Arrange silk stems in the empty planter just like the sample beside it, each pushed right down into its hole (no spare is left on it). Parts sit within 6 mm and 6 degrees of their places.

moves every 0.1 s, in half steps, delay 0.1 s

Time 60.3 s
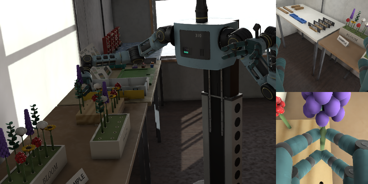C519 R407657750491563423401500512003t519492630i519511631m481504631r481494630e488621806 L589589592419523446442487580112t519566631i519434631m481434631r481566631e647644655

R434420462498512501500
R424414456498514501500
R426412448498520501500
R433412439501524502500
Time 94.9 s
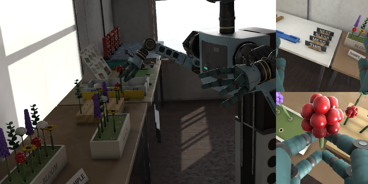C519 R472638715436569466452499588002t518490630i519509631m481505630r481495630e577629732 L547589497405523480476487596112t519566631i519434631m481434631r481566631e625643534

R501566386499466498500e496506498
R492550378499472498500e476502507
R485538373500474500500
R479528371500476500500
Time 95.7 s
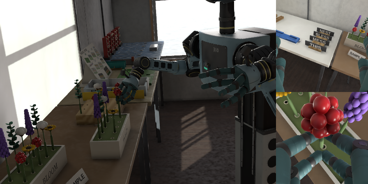C519 R467652671450570448428500569002t518490630i519509631m481505630r481495630e561630734 L547589497405523480476487596112t519566631i519434631m481434631r481566631e625644534

R482512425500490500500
R489508458
hold
hold
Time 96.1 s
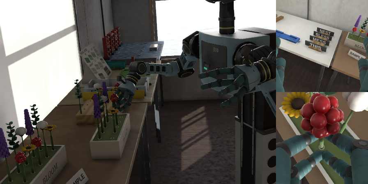C519 R465655661453570446425500566002t518490630i519509631m481505630r481495630e552630733 L547589497405523480476487596112t519566631i519434631m481434631r481566631e625644534

Rt500509496i501482491m500485492r500515492
Rt500505499i501488495m500492496r500508496
Rt500506498i501488495
Ri501488495m500491496r500509496
R501500502i501489495
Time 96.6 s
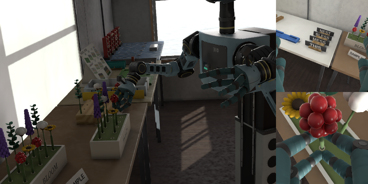C519 R465654661453570446425500566003t518489631i519509631m481506630r481494630e552630733 L547589497405523480476487596112t519566631i519434631m481434631r481566631e625644534

R498504501
R498508501
R500514500
R503516501
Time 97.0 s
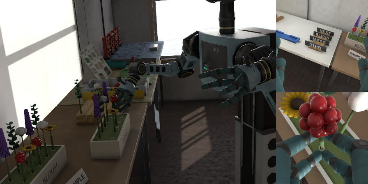C519 R464655661453570446425500566003t518489631i519509631m481506630r481494630e552630733 L547589497405523480476487596112t519566631i519434631m481434631r481566631e625644534

R503518501
R503514501
hold
Rt500508497i501487494m500490495r500510495
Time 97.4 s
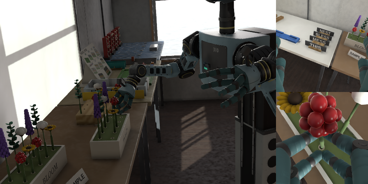C519 R464658661452569446425500566003t519489631i519509631m481506630r481494630e553631733 L547589497405523480476487596112t519566631i519434631m481434631r481566631e625644534

Rt500510496i501485493m500487494r500513494
Rt500511495i501483491m500485492r500515492
Rt500513494i501480489m500482490r500518490
R500506500t500520489i501470480m500473481r500527481
R500512500t499526483i501462470m500464471r500536471
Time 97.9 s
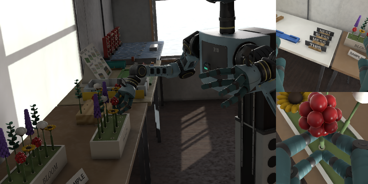C519 R464658661452569446425500566002t519490630i519508631m481505630r481495630e553631733 L547589497405523480476487596112t519566631i519434631m481434631r481566631e625644534

R502520499t499526483i501462469m500464470r500536470
R502528499i501462470
R502534499t500525485
R500542500i501462470
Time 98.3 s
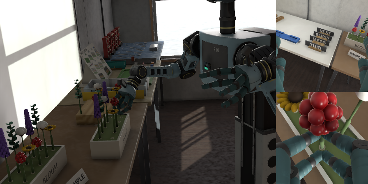C519 R465659660452569446425499566000t518491629i519508630m481505629r481495629e554631732 L548589497405523480476487596112t519566631i519434631m481434631r481566631e625644534

R497532499t501519488i500468474m500466472r500534472
R502530499t501492504i500501503m500499502r500501502e503500498
R503530501t500497502i500497499m500496498r500504498
R503530501t500499501i500494498m500493497r500507497
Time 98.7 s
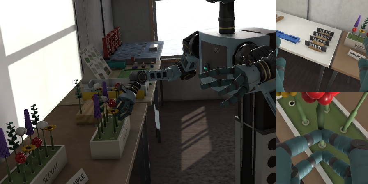C519 R464666660453570446425500566000t519494628i519504629m481505630r481495630e555633731 L547589497405523480476487596112t519566631i519434631m481434631r481566631e625644534

R503526501t500501502i500500501m500498500r500502500
hold
R500506500t500502501i500502501
Rt500504498i500493497m500491496r500509496
